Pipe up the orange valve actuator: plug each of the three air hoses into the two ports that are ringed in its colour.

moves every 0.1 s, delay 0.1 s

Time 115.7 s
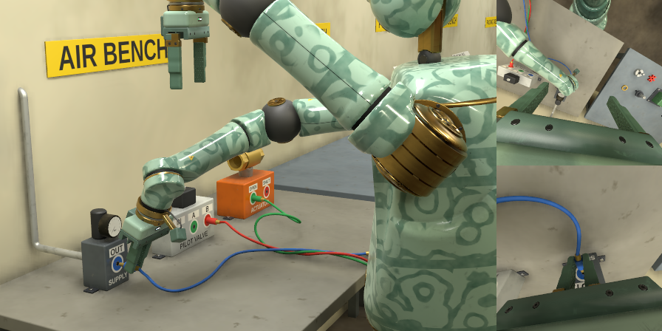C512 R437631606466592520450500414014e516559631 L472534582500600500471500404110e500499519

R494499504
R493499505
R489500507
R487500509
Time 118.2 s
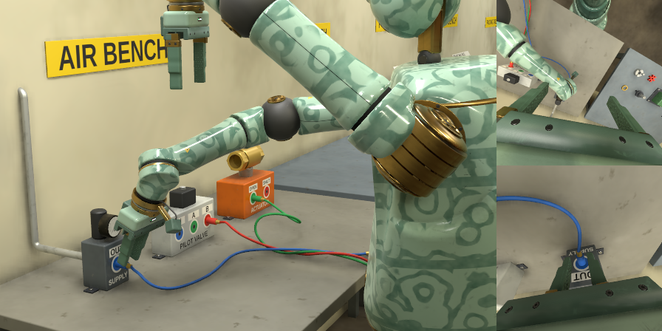C512 R438624608465592520450499414029e516555635 L472534582500600500471500404110e500500519

R529481511500510499500
R533484514500515499500
R533487516500518499500
R534489518499520499500
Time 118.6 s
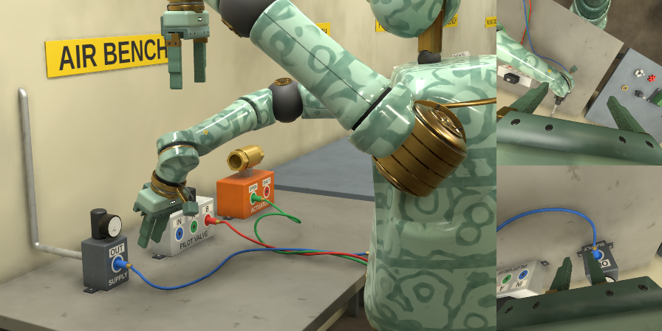C512 R452617613470592526434500425029e520547645 L472534582500600500471500404110e500500519

R534491519499520499500
R535492519500520499500
R535493519500520499500
R535494518500520500500
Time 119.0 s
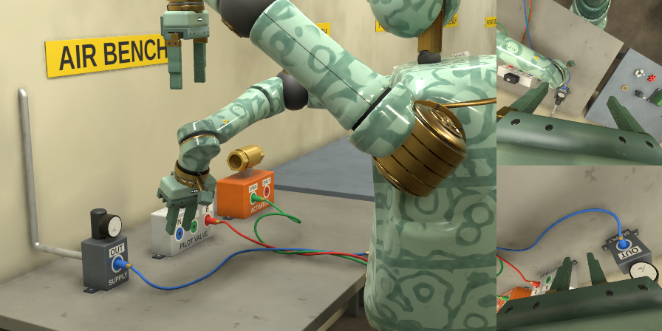C512 R464613620478592532417500444029e526543654 L472534582500600500471500404110e500500519

R535494518500520500500e514498519
R536495518499520499500
R536497518499520499500
R535497518500520499500
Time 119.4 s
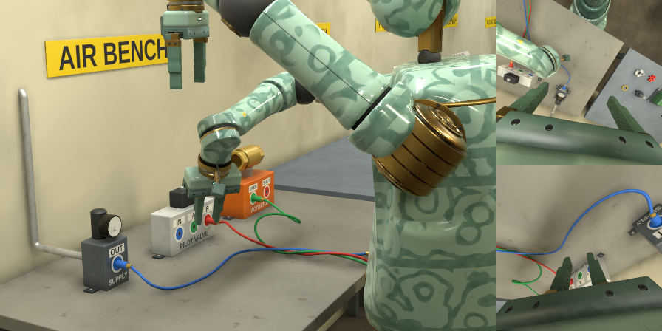C512 R479611627488593536405499470029e533542662 L472534582500600500471500404110e500499519

R536498518500520499500
R536498517500520499500
R537498517500520500500
R537499517500520500500
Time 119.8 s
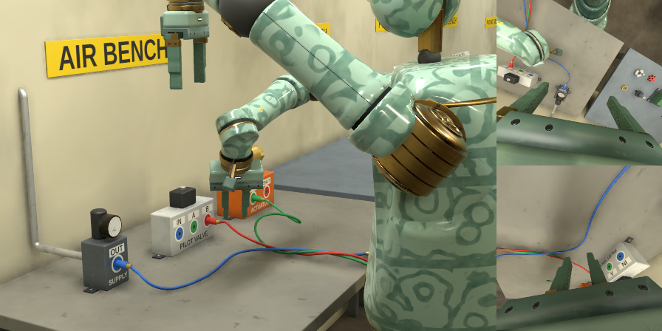C512 R495610635499593537400500499029e541541670 L472534582500600500471500404110e500499519

R536500516499520499500
R536500515499520499500
R536500515500520500500
R536501515500519500500
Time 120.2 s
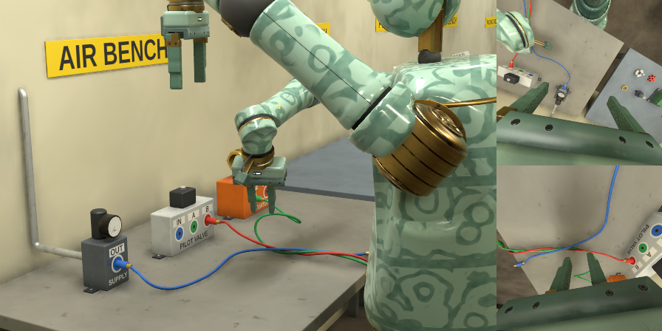C512 R510610642510593535404500528029e552543677 L472534582500600500471500404110e500499519

R536502514500519499500
R536503513500519499500
R536503512500519500500
R536504512500519500500
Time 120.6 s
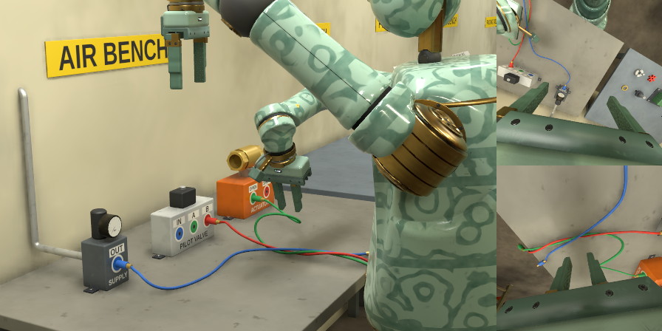C512 R528612648520593530418500557029e565545683 L472534582500600500471500404110e500499519

R537505511500519500500
R537506510500519500500
R536506510499519500500
R536507509499519500500
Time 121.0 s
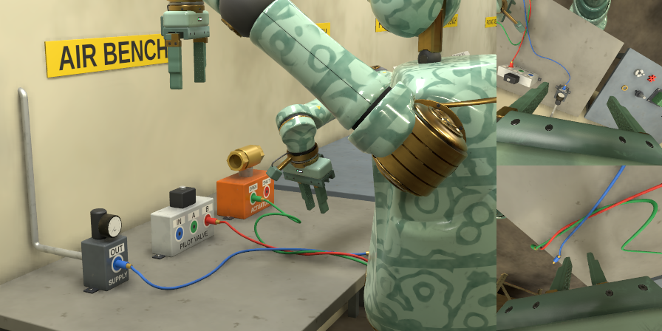C512 R542614652527594523435499576029e582548687 L472534582500600500471500404110e500499519

R536509507500519500500
R535512506500519500500
R534514504500519500500
R533517501500519500500
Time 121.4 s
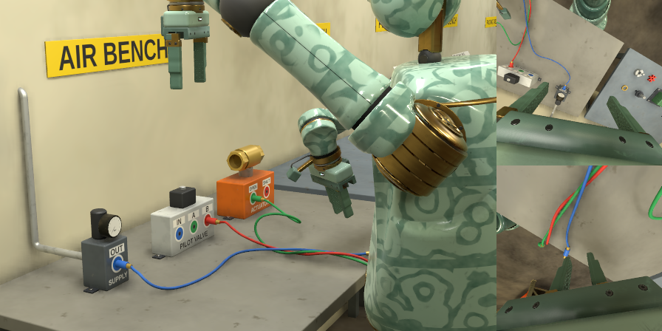C512 R559620655532594513463500593029e600551687 L472534582500600500471500404110e500499519

R531519498500519500500
R523518497500516500500
R515515495500512500500
R508511496500507500500
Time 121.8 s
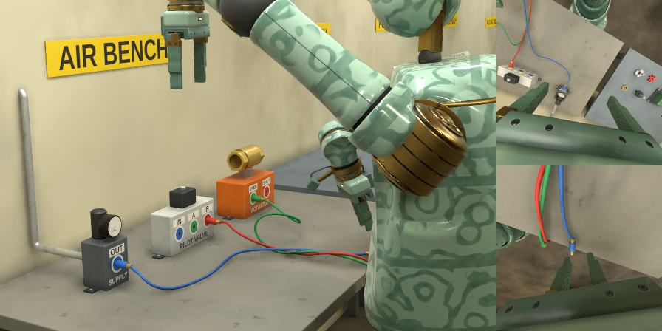C512 R568627654534594505485500599029e609551685 L472534582500600500471500404110e500499519

R504507497500504500500
hold
R501501499
hold
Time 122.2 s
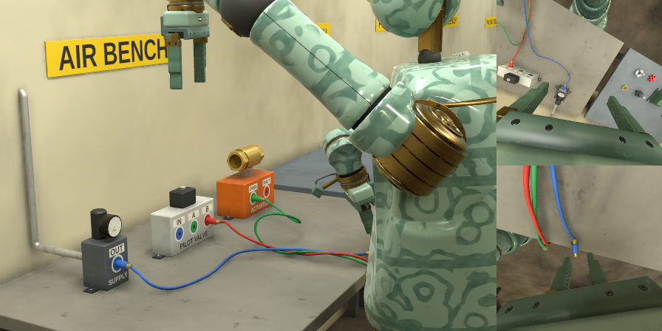C512 R570629653535594503490500600029e609551685 L472534582500600500471500404110e500499519

hold
hold
R499505498500506500500
R498512496500511501500
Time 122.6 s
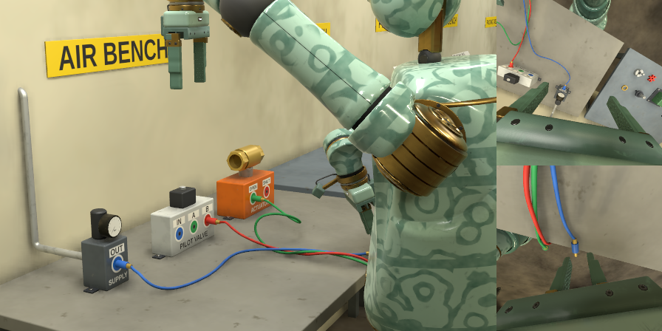C512 R570630653534594502494500600029e609552685 L472534582500600500471500404110e500499519

R498515496500513501500
R500516497500512500500
R502516498500508500500
R503515499
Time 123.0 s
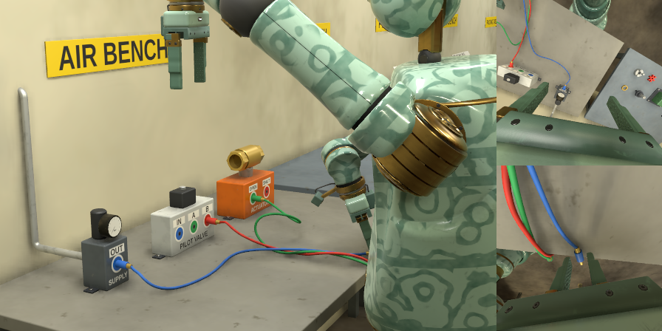C512 R569638652534594497510500599029e606553686 L472534582500600500471500404110e500499519

R502511499
R501508500
R500504500
hold
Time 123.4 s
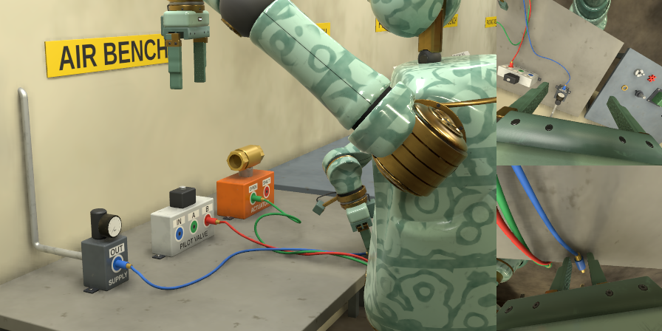C512 R570641652534594496510500599029e605553686 L472534582500600500471500404110e500499519

R500500499500500501471
hold
hold
hold
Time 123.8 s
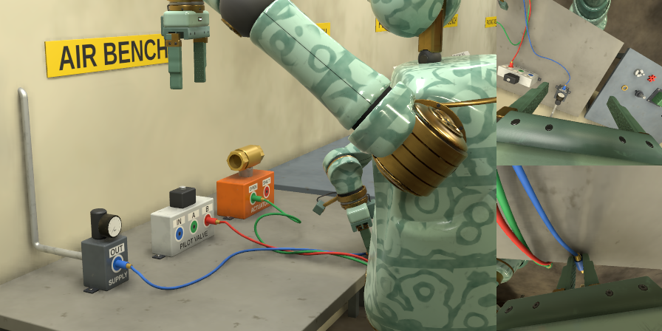C512 R570641651533594496510500599014e605553686 L472534582500600500471500404110e500499519

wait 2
R501494500
R500488500500499500500
R499484500501495500500
R497482499500491500500
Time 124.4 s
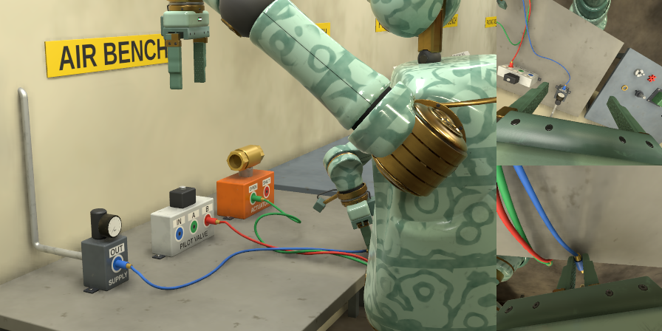C512 R569637652533594498507500600014e607552686 L472534582500600500471500404110e500499519

R493479498500486499500
R490477496500483499500
R485478494500482500500
R482481493500482500500
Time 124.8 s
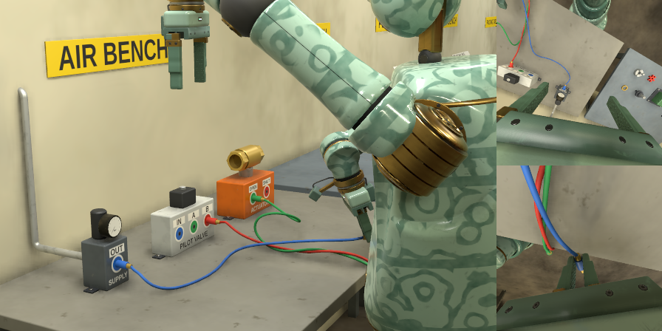C512 R566629651533594505487500599014e603552686 L472534582500600500471500404110e500499519

R481484493500481500500
R479485493500481500500
R477486493500482500500e467494501
R476488493500482500500e467493500
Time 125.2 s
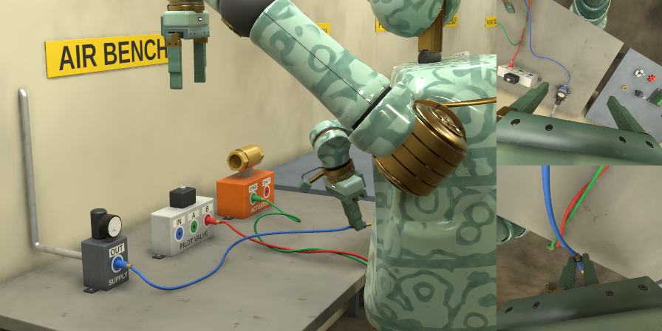C512 R557622648531594514460500592014e590551688 L472534582500600500471500404110e500499519

R476489493500482500500
R475491493500481500500
R474492494500481500500
R474493495499482500500
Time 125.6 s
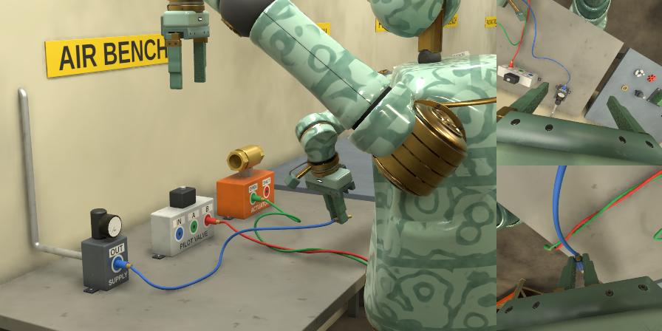C512 R547618645526594522436500577014e577549686 L472534582500600500471500404110e500499519

R473494495499482501500
R473495495500481501500
R473495496500481500500
R472496496500482500500
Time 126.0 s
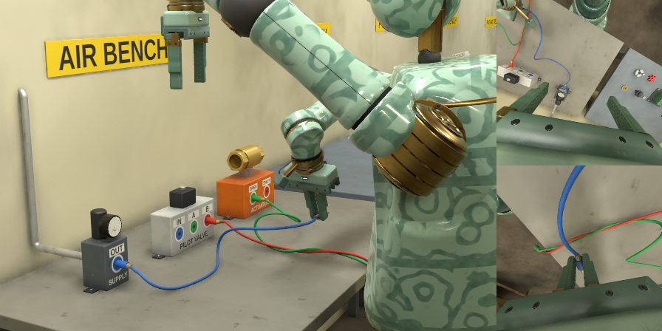C512 R535615643519594528417500556014e566546684 L472534582500600500471500404110e500499519

R472498497500482501500
R472498498500481501500
R473499498500481500500
R473500498500482500500
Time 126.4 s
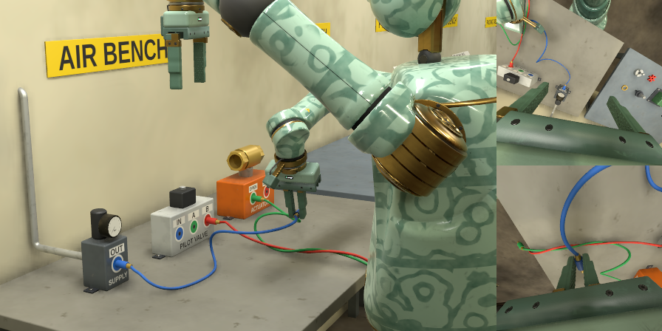C512 R523614642510594532405500531014e558544681 L472534582500600500471500404110e500499519

R472501499500482500500
R472502500499482500500
R472503501499482501500
R472503501500481501500
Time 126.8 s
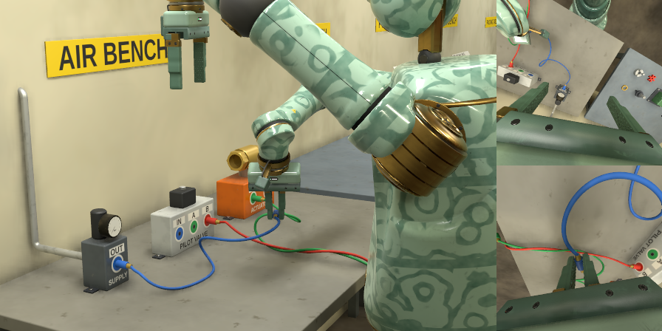C512 R510615642502595533400500504014e553543678 L472534582500600500471500404110e500499519

R473504502500481500500
R473506503500481500500
R473507504500481500500
R474508504500481501500
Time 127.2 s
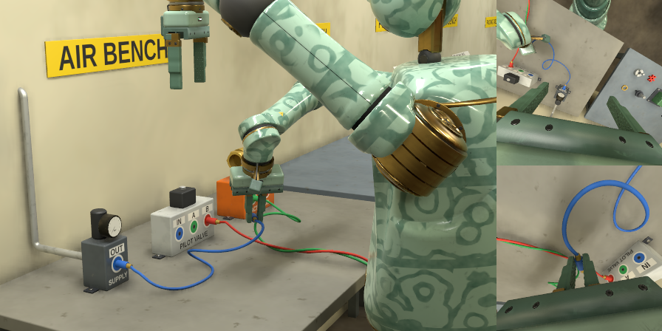C512 R498618643492595532403500476014e549543676 L472534582500600500471500404110e500499519

R475508504500482501500
R475509505500482500500
R476510507500482500500
R477512507500481500500
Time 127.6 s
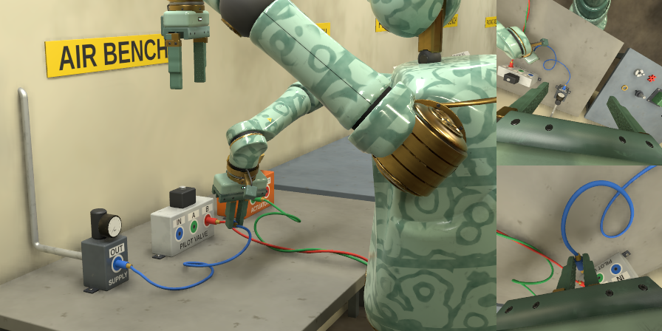C512 R487622646484595528413500450014e547545675 L472534582500600500471500404110e500499519

R478512507500481500500
R478512508500481500500
R479512509499482500500
R479512509499482501500
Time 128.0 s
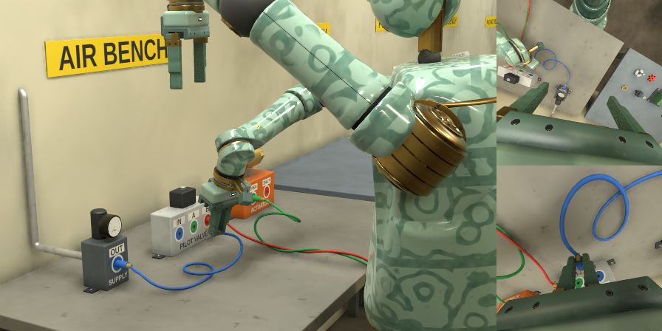C512 R476628650476595521433500426014e546548674 L472534582500600500471500404110e500499519

R483509508500485501500
R487506506500489500500
R491503504500493500500
R495501502500496500500
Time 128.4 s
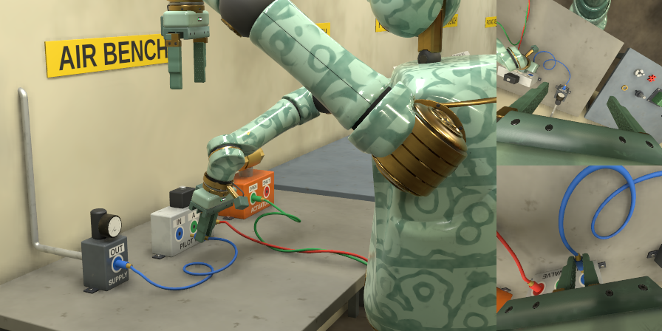C512 R470631653473595517447500415014e544551673 L472534582500600500471500404110e500499519

R498500501500498500500
hold
hold
hold
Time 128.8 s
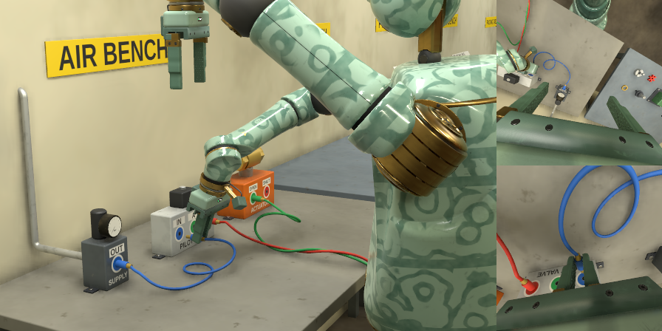C512 R469631653472595516449500414014e544551673 L472534582500600500471500404110e500499519

hold
R495498505501499501500
R490498508502498502500
R490498507502499502500
R493499505
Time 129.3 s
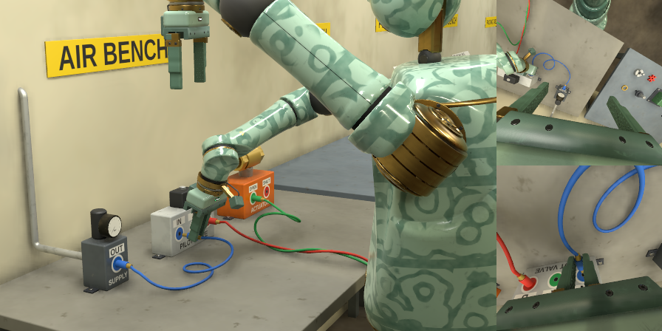C512 R465631656470594517450500413014e543551672 L472534582500600500471500404110e500499519

R493499504
R493499504
R490500506
R487500508501500501500
